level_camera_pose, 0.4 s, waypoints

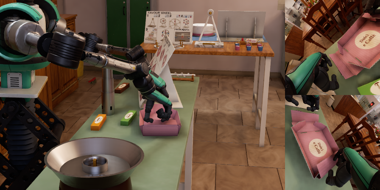R 53 555 1543, -6 99 -12, 87 11 48, 20, tips 17 23 106, 17 71 108, 6 44 74, -10 40 66, -22 39 60. L 50 555 1811, -9 99 9, -98 -11 17, 17, tips 17 -23 106, 17 -68 107, 6 -43 74, -10 -40 66, -22 -39 59. Camera 1454, 0 28 96, 100 0 0
R513639636494599488587511548020t500500500i500500500m500500500r500500500l500500500 L512639703491599509402489517017t500500500i500500500m500500500r500500500l500500500

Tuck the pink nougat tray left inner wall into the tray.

R513641635492599487587513547022i499504502l500500499 L513646700489599507401489504016t500498501i499499501r500500501l500500501
